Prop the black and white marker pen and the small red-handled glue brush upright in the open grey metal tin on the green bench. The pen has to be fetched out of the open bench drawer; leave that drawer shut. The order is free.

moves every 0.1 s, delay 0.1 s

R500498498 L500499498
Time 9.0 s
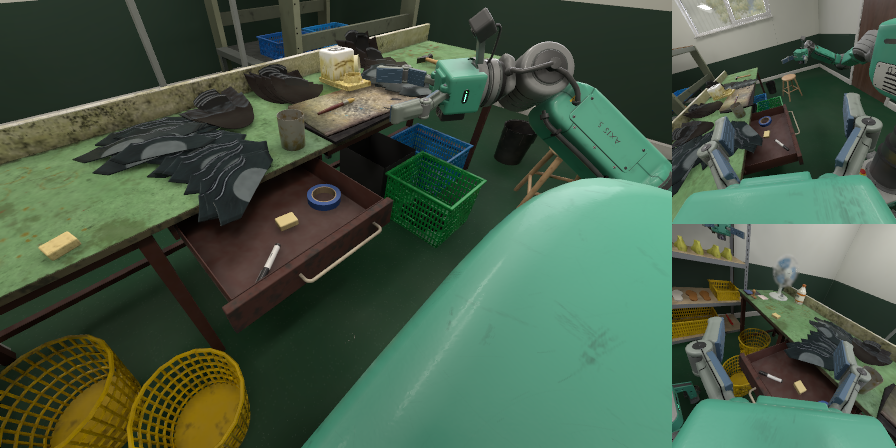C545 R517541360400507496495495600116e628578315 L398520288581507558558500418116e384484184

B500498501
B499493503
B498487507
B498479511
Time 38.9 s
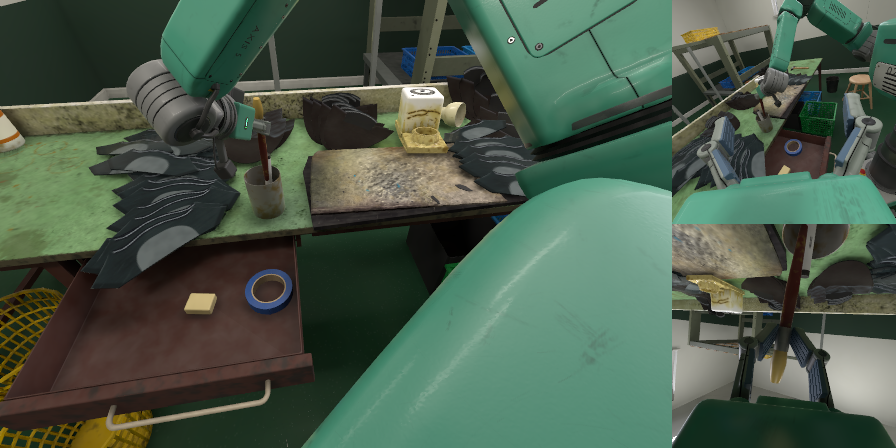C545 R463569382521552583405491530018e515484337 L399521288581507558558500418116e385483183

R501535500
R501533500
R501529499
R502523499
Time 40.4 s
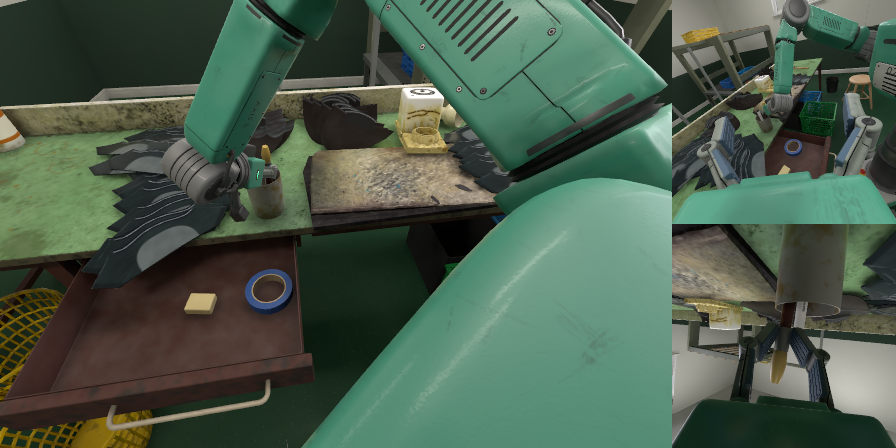C545 R462589382521553582405491530021e506496341 L399521288582507558558500418116e385483184

hold
hold
hold
hold
R501498499
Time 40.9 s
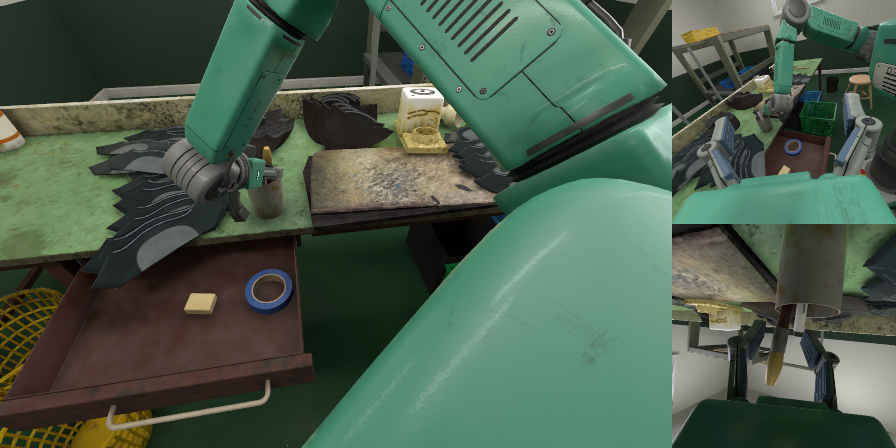C545 R463590382521553582405491530046e506496341 L399521288582507558558500418116e385483183

R500495495
R499491489
R496483480
R494477473500500500503
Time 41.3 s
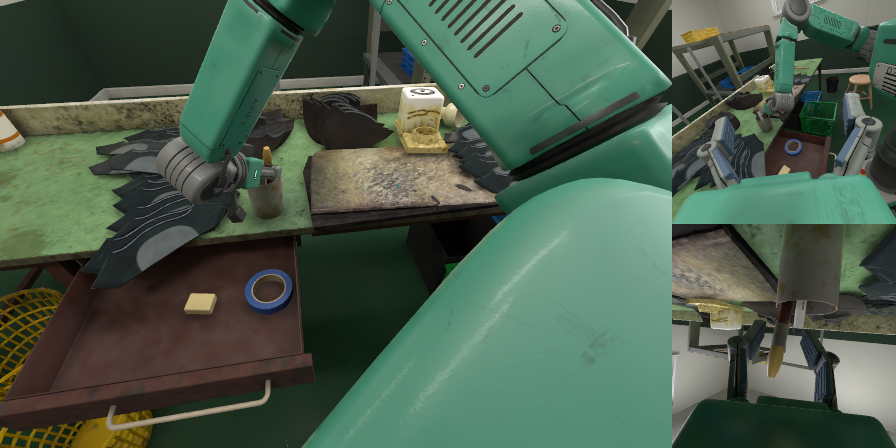C545 R462586378521553582405491530046e506493339 L399521288582507557558500418116e385483183

R493471468500500500503
R493468467e499484486
R493466468
R493466471
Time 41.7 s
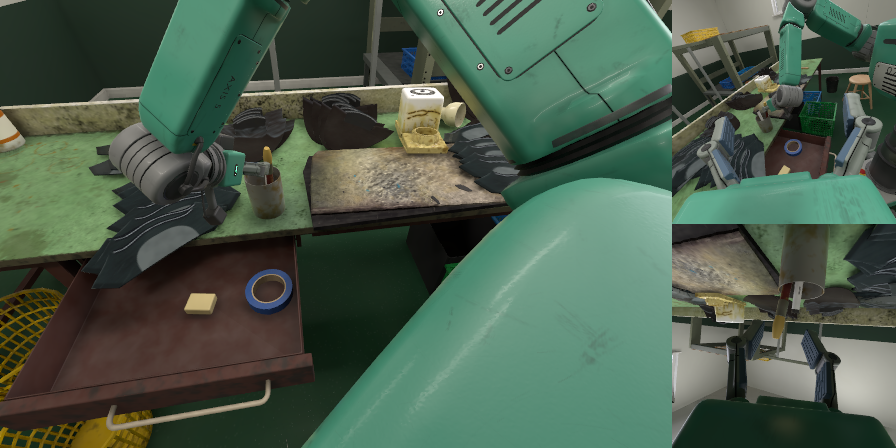C545 R458572363520553582405491529049e507485333 L399521288582507557558500418116e385483183

R495470476
R497475483
R499485491
hold
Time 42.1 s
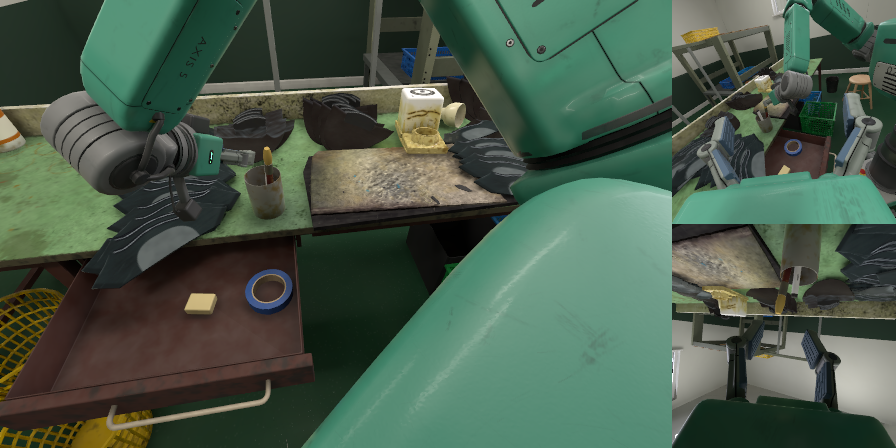C545 R456564357521553582405491530049e508480328 L399521288582507557558500418116e385483184

hold
hold
R506507489500500501494
R511516477500500501486
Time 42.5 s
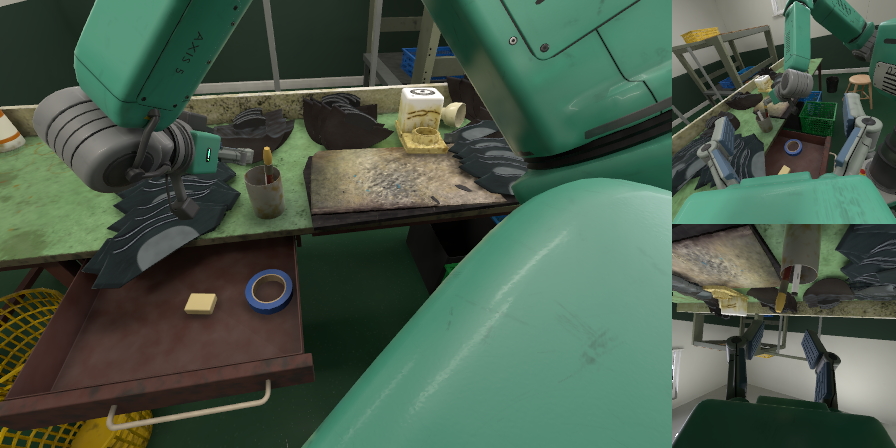C545 R457567354520553582405490530049e507480327 L399521288582507558558500418116e385483184

R516525466498501503500
R518530460496501505479
R519533457495501506500
R519534456494501506482
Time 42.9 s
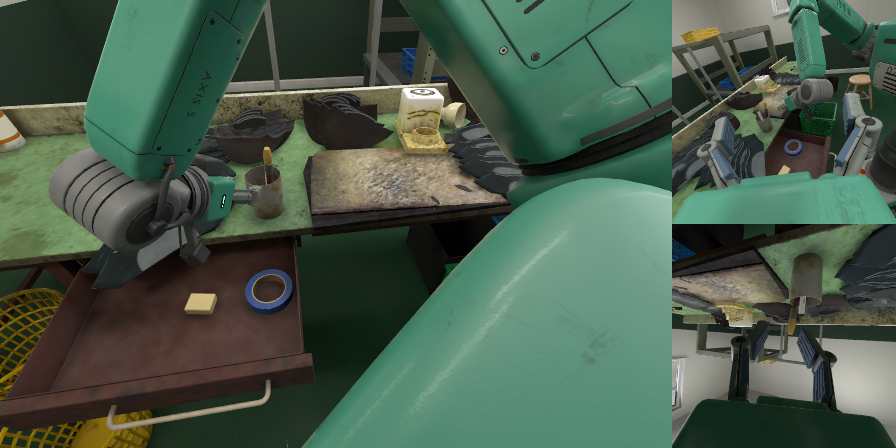C545 R463578340518558580406486531028e502483325 L399521288582507557558500418116e385483184

R519534456494502507500
R519534456494502507492
R519534457494502507500
R519534457493501507495
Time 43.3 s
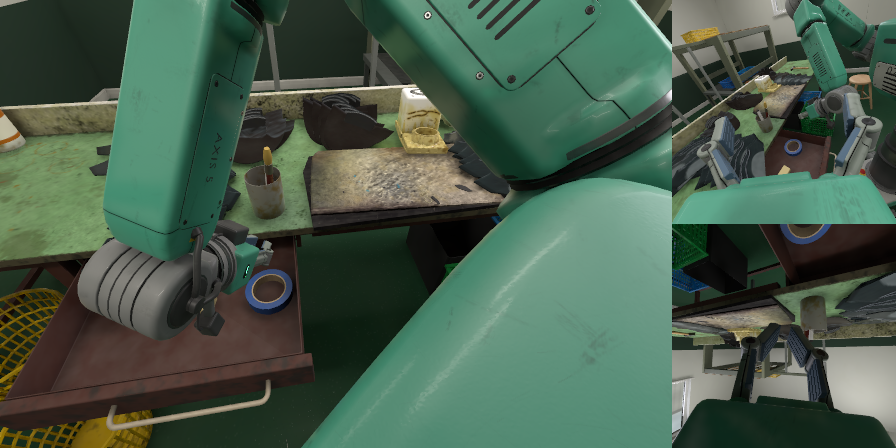C545 R471592322514565575408480534013e494489322 L399521288582507557558500418116e385483184

R518536457493501507500
R517537458493502508494
R516538459493502509500e474534489
R516539460492502509500e476539492
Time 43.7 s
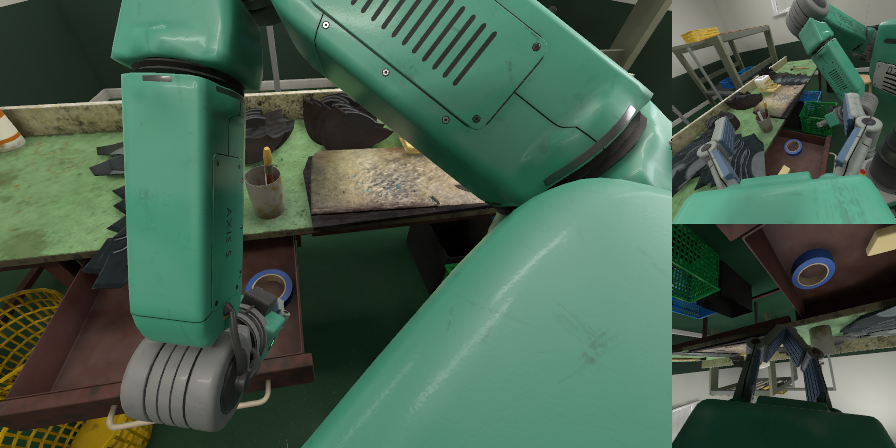C545 R479610302506574567412472539000e483500317 L399521288582507558558500418116e385483184

R515541462491501509500e479551502
R513543464490502511500e484562511
R511547470490502512500e490570516
R509550477490502512500e497570518
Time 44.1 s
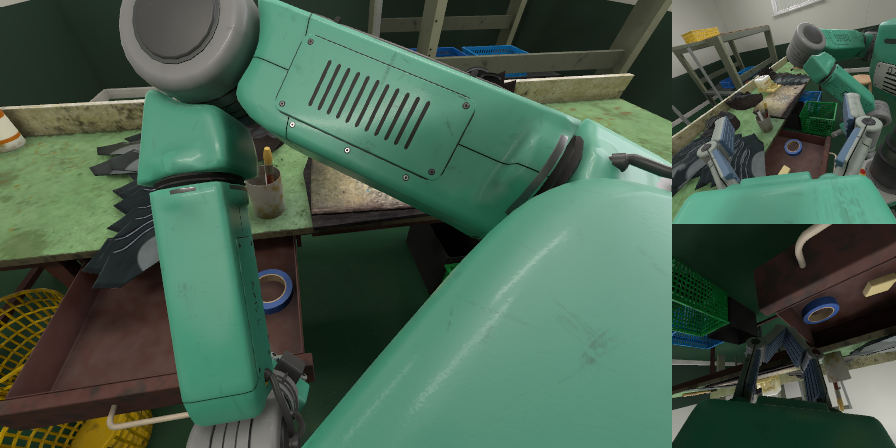C545 R483629288496582556418465545000e475525319 L399521288581507558558500418116e385483184

R505545487493501509500e500556511
R502535496e501537503 Le499502503
R501519500499500501500
R501506500
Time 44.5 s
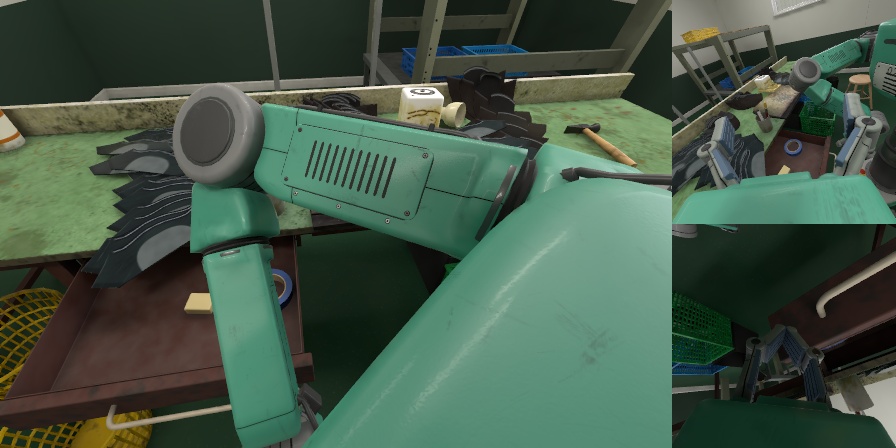C545 R484641286492585553420462548000e475542321 L399520288581507558558500418116e385483184

hold
hold
R500501505
R500504510
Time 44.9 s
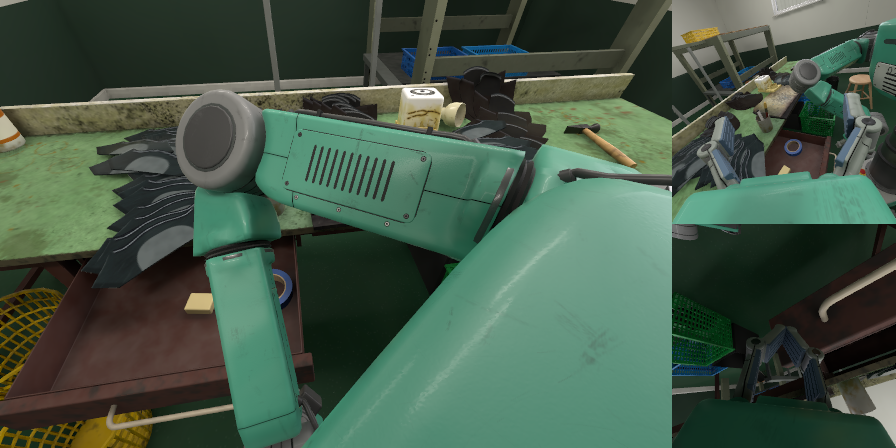C545 R484642287492585552420463548000e475542322 L399520288582507558558500418116e385483184

R498507518
R497507524
R496505532502500501500
R495503539505500501500
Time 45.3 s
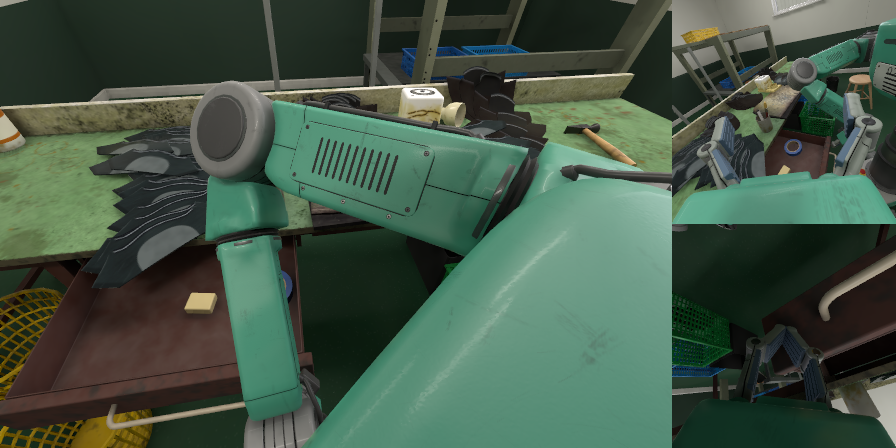C545 R483645294491585552420463547000e478541327 L399520288582507558558500418116e385483185

R493504551510501502500
R492504556512500502500
R492503557514500503500
R492503557515500503500
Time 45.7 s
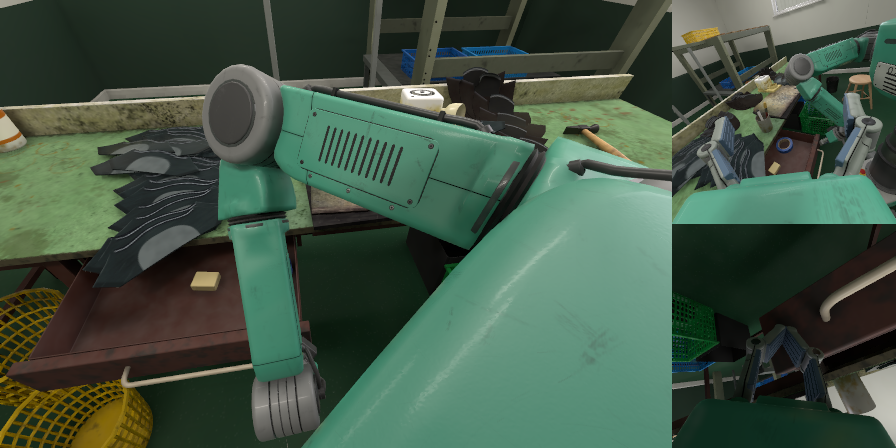C545 R480646314489576565421454541000e481538331 L399521288582507558558500418116e385483185

R492503556515501503500
R492502556514501502500
R492502557514500502500
R492502556514500503500
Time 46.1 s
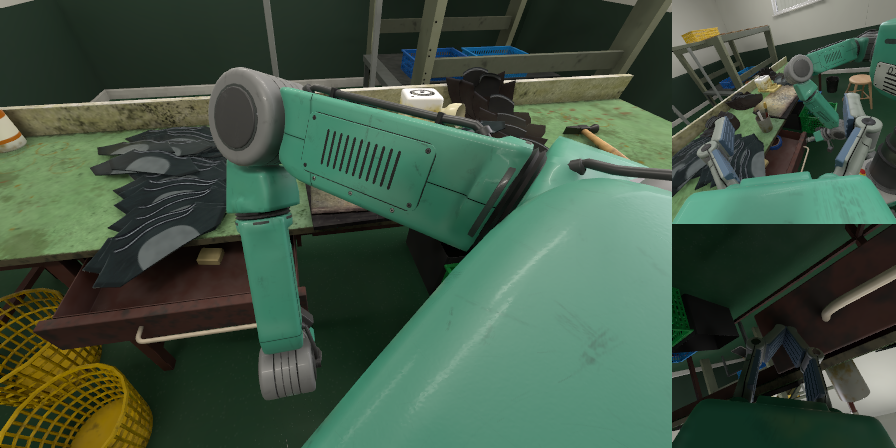C545 R476646334487561578423444531000e482539333 L399520288581507558558500418116e385483185

R492502552513500503500
R493501547511500502500
R494501540507500501500
R495501534504500501500
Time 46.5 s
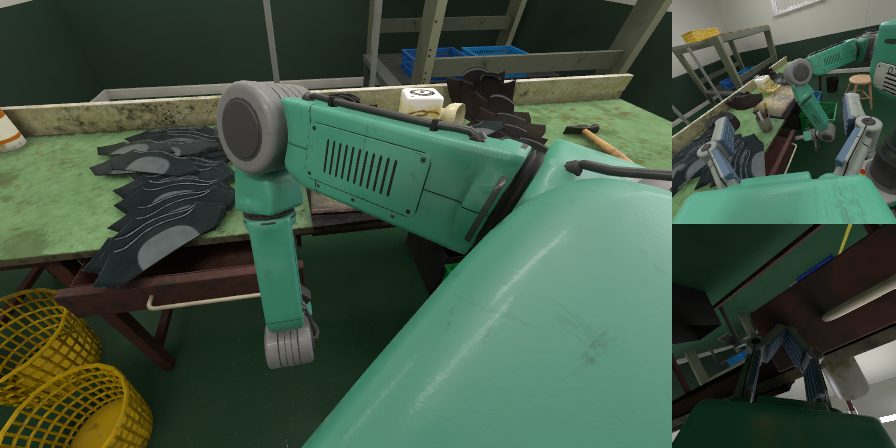C545 R474647351485548586424438522000e483542334 L399520288581507558558500418116e385483185

R496501526
R497501520
hold
R499501509
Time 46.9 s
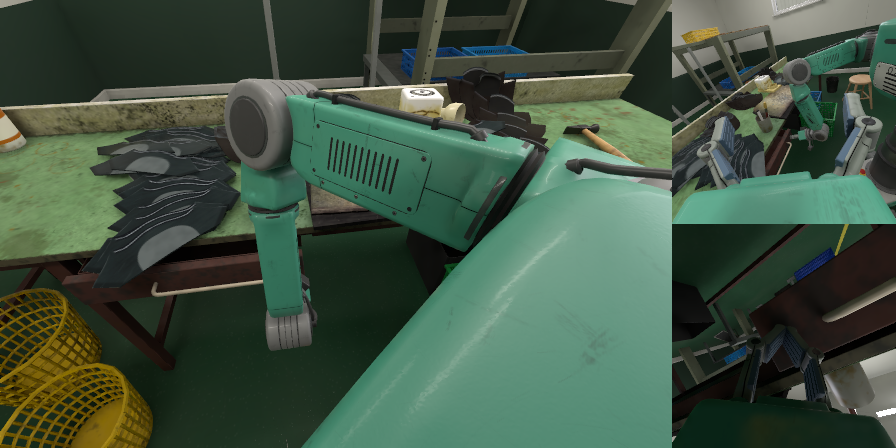C545 R472647357485547587425438521000e484541336 L399520288582507558558500418116e385483185

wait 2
R499501511
R498501515
R498501515
hold
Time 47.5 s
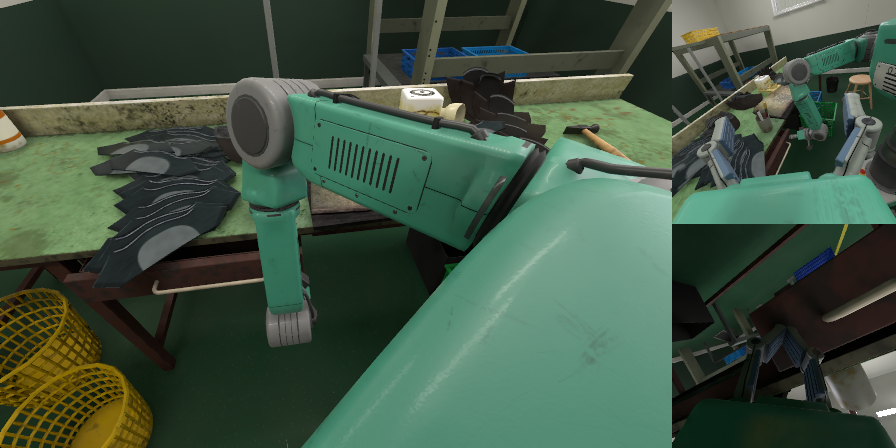C545 R472647358485547587425438521000e484541336 L399520288582507558558500418116e385483185

hold
R500494502
R502487491500501500527
R504479474
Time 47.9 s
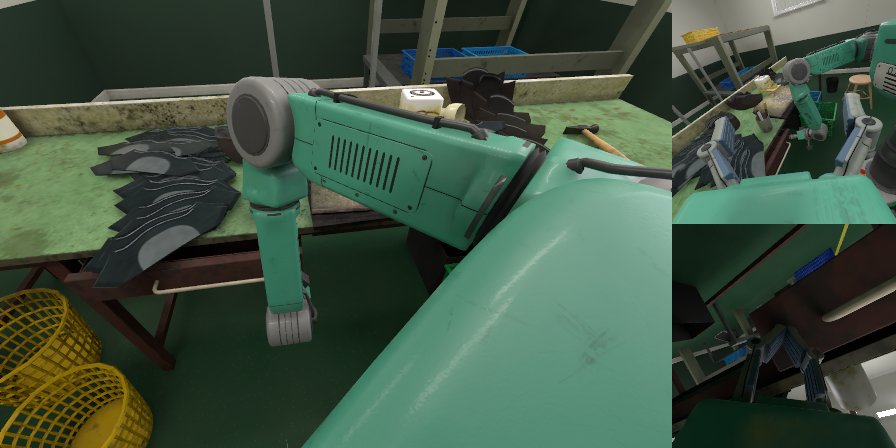C545 R473645356486547587425438521000e485539335 L399521288582507558558500418116e386483184

R507476459500500500540
R508475453500499500540
R507477455500500500540
R507482461501500500540
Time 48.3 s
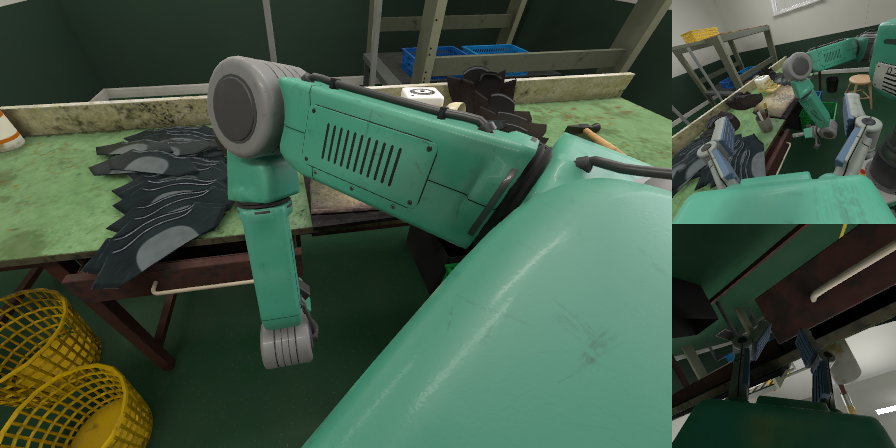C545 R475636339485548587425438521055e480534329 L399520288582507557558500418116e385483184

R506487469501500500535
R504493482
hold
hold
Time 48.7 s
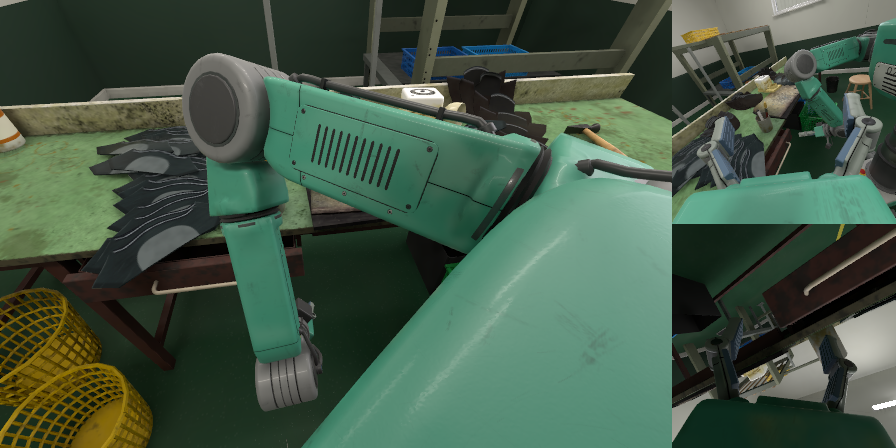C545 R477632330485547587425438521090e478534326 L399520288582507558558500418116e385483184

hold
hold
hold
hold
